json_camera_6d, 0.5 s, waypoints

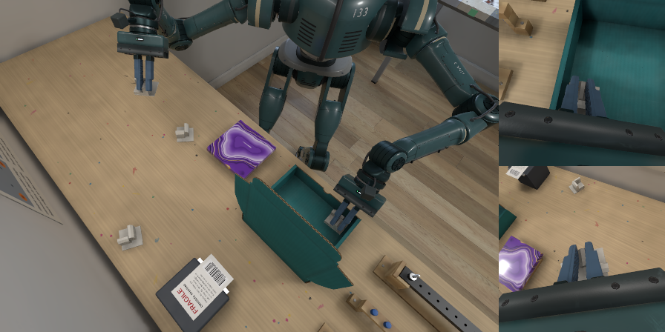R -271 -207 676, -10 95 28, -100 -9 -2, 12. L 233 151 688, -42 83 37, -70 -56 44, 12. Base. Camera 710, 5 -48 -88
{"right": {"position": [-0.271, -0.207, 0.676], "rotation": [-0.008, 0.282, -0.959, -0.995, -0.095, -0.020], "gripper": 0.012}, "left": {"position": [0.233, 0.151, 0.688], "rotation": [-0.571, 0.075, -0.818, -0.704, -0.558, 0.440], "gripper": 0.012}, "base": [0.000, 0.000, 0.000]}

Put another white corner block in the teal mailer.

{"right": {"position": [-0.271, -0.207, 0.676], "rotation": [-0.008, 0.282, -0.959, -0.995, -0.095, -0.020], "gripper": 0.008}, "left": {"position": [0.243, 0.154, 0.695], "rotation": [-0.571, 0.075, -0.818, -0.703, -0.558, 0.440], "gripper": 0.009}, "base": [0.000, 0.000, 0.000]}
